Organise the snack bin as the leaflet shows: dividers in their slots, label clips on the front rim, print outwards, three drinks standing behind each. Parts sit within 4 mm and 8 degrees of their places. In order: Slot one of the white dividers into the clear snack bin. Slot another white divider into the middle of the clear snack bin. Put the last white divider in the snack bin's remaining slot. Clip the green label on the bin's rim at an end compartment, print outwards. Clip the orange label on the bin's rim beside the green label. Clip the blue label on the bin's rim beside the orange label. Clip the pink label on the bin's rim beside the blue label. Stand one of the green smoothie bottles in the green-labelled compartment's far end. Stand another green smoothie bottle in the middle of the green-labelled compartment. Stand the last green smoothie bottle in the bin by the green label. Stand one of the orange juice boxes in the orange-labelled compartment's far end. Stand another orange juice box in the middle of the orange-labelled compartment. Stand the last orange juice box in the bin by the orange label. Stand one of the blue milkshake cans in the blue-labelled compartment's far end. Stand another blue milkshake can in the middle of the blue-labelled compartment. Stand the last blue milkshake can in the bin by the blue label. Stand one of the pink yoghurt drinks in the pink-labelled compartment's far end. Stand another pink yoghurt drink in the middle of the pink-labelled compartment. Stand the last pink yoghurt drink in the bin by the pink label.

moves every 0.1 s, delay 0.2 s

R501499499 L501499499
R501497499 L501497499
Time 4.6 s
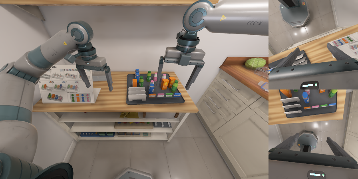C541 R546572336500600500598500478128e620507294 L451584346500600500402500521128e377554330 E513541

R501493499e500495501 L501492499e501494501
R500486498e500488501 L500485498e501487501
R500478498e500480501 L500477498e501479501
R500470498e499475501 L500470498e502474501
R501467498e499472501 L501467498e503472502
R501466499e499471501 L501466499e503470502
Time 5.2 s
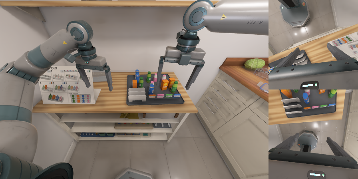C541 R546572336500600500598500478128e620507294 L451584346500600500402500521128e377554330 E513541

R501468499e500472501 L501468499e502471501
R501470499e500473501 L501470499e501471501
R501471499e499473501 L501471498e501472501
R501472499e500474501 L501472498e501474501
R500472499e500474502 L501472498e501474501
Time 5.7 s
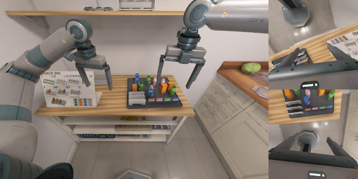C541 R546570336500600500598500478128e620507294 L451582346500600500402500521128e377553330 E513541

R500471498e500473502 L500470499e501473501
R500470498e500472502 L500469499e501471501
R501468498e500471501 L501468499e501470501
R501469499e500471501 L501469498e501471501
R501469499e500471501 L501469498e501471501
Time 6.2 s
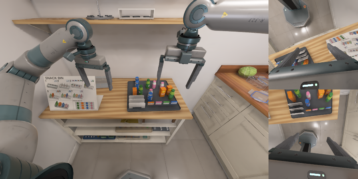C541 R546571336500600500598500478128e620505294 L451582346500600500402500521128e377552330 E513541

R501472499e500473502 L501472498e501473501
R501478498e500476502 L501477499e500476500
R501486498e500484502 L501485499
hold
hold
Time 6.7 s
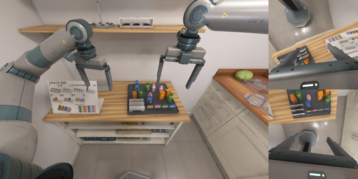C541 R546572336500600500598500478128e620506294 L451583346500600500402500521128e377553330 E513541

hold
hold
B501501496
B504505486
B509511471
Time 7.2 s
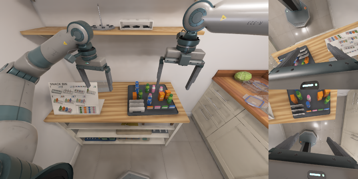C541 R547572336500600500598500478128e620507294 L451584346500600500402500521128e377554330 E513541

B513516457
B517519445
B520522436
B523525429
B523526425
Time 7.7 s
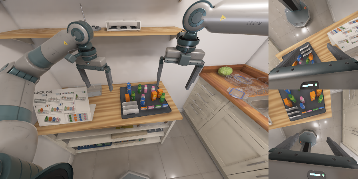C541 R547572337500600500598500478128e619507296 L451584347501600500402501521128e375554326 E513541

B523525425
B523524428
B521523433
L501499498 B518520441
R500499498 B514516453
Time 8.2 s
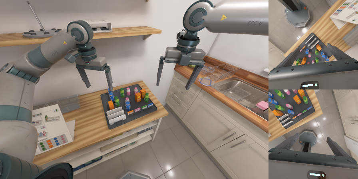C541 R547572336500600500598500478128e620507293 L451584346500600500402500521128e377554330 E513541

B510512466
B505507480
hold
hold
hold
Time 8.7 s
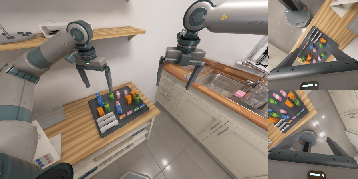C542 R546572336500600500598500478128e620507293 L451584346500600500402500521128e377554329 E513541

hold
hold
hold
hold
hold
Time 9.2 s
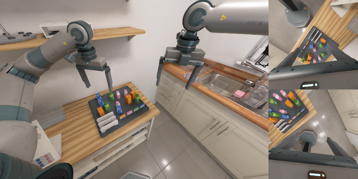C541 R546572336500600500598500478128e620507294 L451584346500600500402500521128e377554330 E513541

E501500
E516503
E545508
E577514
E600517
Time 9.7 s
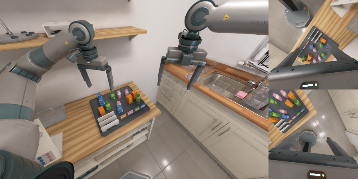C542 R550572335500600500597500475128e622507290 L454584348500600500403500524128e380554334 E514541

E604518
E587515
E555510
hold
hold
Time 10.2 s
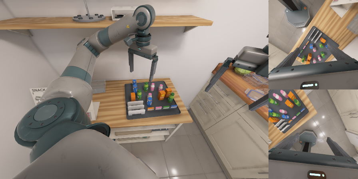C546 R593570301500600500575500434128e636505228 L514582356500600500425500566128e441552378 E542546

hold
hold
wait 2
L500502499500496500500
L499505500499492500500e494497499
L498510501499486500500e488495499
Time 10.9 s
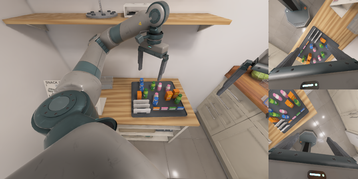C547 R597570296500600500571500429128e636505221 L521582355500600500429500570128e450552381 E545547

L498513502498481499500e483489497
L497515502498477499500e479488497
L498517502498475499500e480485496
L498516503498475499500e481492497
L498517503498474499500e486498497
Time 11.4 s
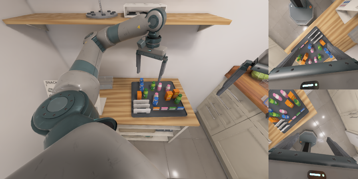C547 R597570296500600500571500429128e636505221 L521588357501600497413502550128e443548380 E545547

L498517503498474498500
L498518503498474499460
L498517503498475499460
L498517503498475499460
L498517502498475499460
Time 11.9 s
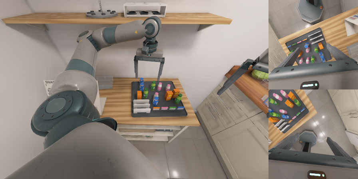C547 R597569296500600500571500429128e636505220 L520594358504600495401504516092e437548379 E545547

L498517502498474499460
L498518503498474499467
L498518503498474499500
L498517503498474499500
L497517503498474499500
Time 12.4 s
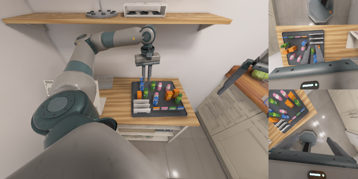C547 R597569296500600500571500429128e636505221 L519601360507600494402506481020e433552378 E545547

L498517503498475499500
L498517503498475499500e490506497
L498517503498475499500e491505497
L498517503498474499500e490505497
R500500498 L498518503498474499500e490506497
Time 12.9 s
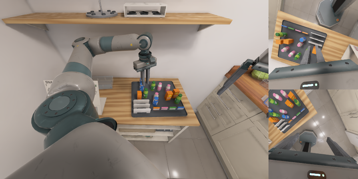C547 R597570296500600500571500429128e636505221 L519608362510599494413505451020e429555377 E545547

L498518503498474499500e492507497
L498518503499474499500e493506498
L499517503499474499500
L499517503499474499500
L499516503498475499500
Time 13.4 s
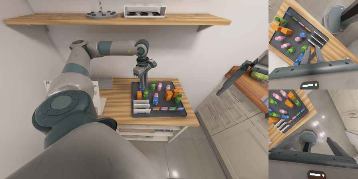C547 R597570296500600500571500429128e636505220 L518616364513599495439504421020e425556376 E545547

L498518502498475499500
L498518502498475499500
L499517502498474499500
L499517502498474499500
L499518502498474499500
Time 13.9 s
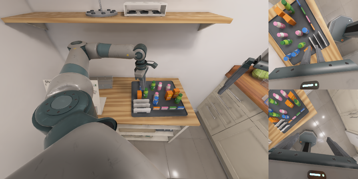C547 R597569296500600500571500429128e636504220 L517623365516599498470502405020e422558375 E545547

L499520502498475499500
L498532503499481499500
L497544503499487499500e500512498
L497557503
L498560502
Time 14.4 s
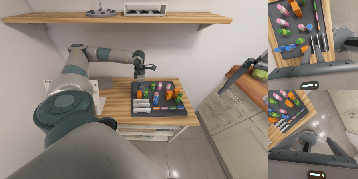C547 R597569296500600500571500429128e636504220 L517631367517599500498500400020e421561374 E545547

L498554501
L499541499
L499524499
L500512498
hold
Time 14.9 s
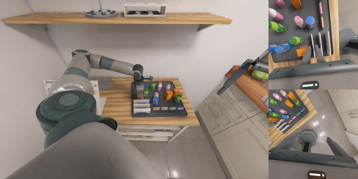C547 R597570296500600500571500429128e636505220 L516654368517598500502499400020e422569373 E545547

hold
L500499499
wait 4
L500497497
hold
hold
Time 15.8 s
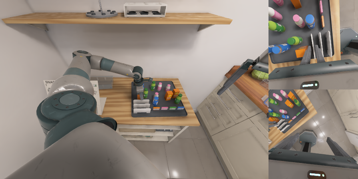C547 R597570296500600500571500429128e636505221 L516655368518598500502500400020e422570373 E545547

hold
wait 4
L499510500
L499522501
L499534501
L499540500
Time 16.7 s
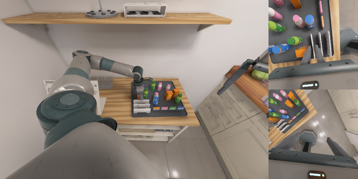C547 R597570296500600500571500429128e636505221 L516655368518598500502500400020e422570373 E545547

L500537499
L500529498
L500517499
hold
hold
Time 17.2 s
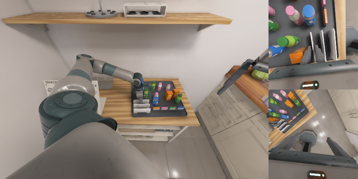C547 R597570296500600500571500429128e636505220 L516669368517598500502499400020e424576373 E545547

L500500498501499500480
hold
hold
L500499499500500500500
hold
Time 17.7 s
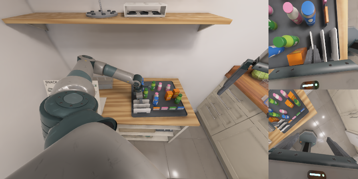C547 R597570296500600500571500429128e636505220 L516672368518598501503500400003e424577373 E545547

hold
hold
L500488499
L500475499
L500456499e495480502
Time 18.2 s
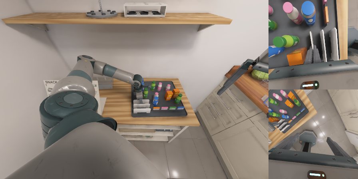C547 R597570296500600500571500429128e636505221 L516672368518598500503500400003e424577373 E545547

L499442499
L495432501
L489432506500499501500
L475446517500493501500
L462465527499485501500
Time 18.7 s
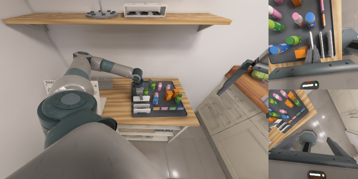C547 R597570296500600500571500429128e636505221 L515654369518598501503500400003e419568373 E545547

L449483536499480500500
L443495541500478500500
L439501543501478500500
L437503542501479500500
L435504539501481500500
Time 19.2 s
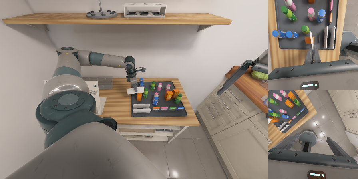C547 R597570296500600500571500429128e636505221 L501642379517598503521499402003e406562367 E545547

L433504536501482500500
L432504534501484501500
L431504532500485501500
L433504529500484501500
L434504527500481500500
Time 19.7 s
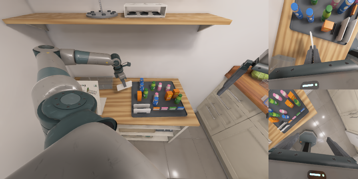C547 R597570296500600500571500429128e637505220 L473645397515598508548500412003e388555353 E545547

L436504525501478500500e479490479
L437503524501476500500e482493481
L436503524501475501500
L434503524501474501500
L431504524501474501500
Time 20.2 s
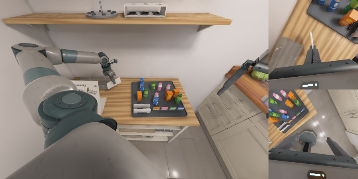C547 R597570296500600500571500429128e637505220 L448647408513598512570499428003e380550345 E545547

L429504523501474500500
L427504523501475500500
L427503523501475500500e494500493
L426503523500476501500
L427503523500476501500
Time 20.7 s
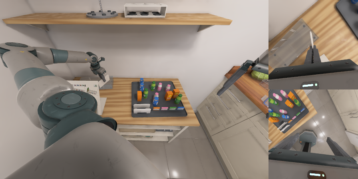C547 R597570296500600500571500429128e637505220 L420649417508598516590499457003e375547339 E545547

L426504522500477501500
L427504521501477501500
L429504520501478501500
L433503519501480501500
L444502516501483501500
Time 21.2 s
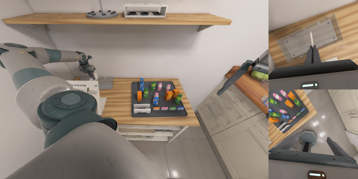C547 R597570296500600500571500429128e637505220 L391651427503599517599499488003e376548340 E545547

L457501512501487501500
L474500506501492501500
hold
L495498500
hold
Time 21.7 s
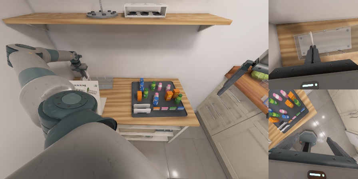C547 R597570296500600500571500429128e637505220 L373653432499599517600500507003e379550343 E545547

hold
hold
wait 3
L500503499
L500507500
L500511500
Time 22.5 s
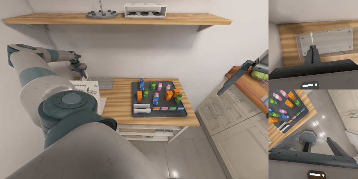C547 R597570296500600500571500429128e637505220 L372653433498598518600500509003e379551343 E545547

L500512500
L500512499
L500512499
L499515498
L500520499
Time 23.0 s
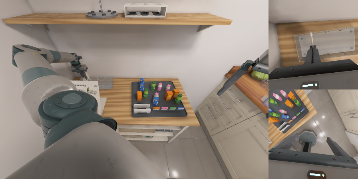C547 R597570296500600500571500429128e637505220 L372657433498598517600500508003e380552345 E545547

L500527498
L500531499
L500527499
L499520499
L500510498
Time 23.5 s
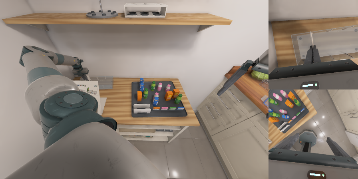C547 R597570296500600500571500429128e637505220 L372666433499598517600500508003e384555349 E545547

hold
L500500498
hold
hold
hold
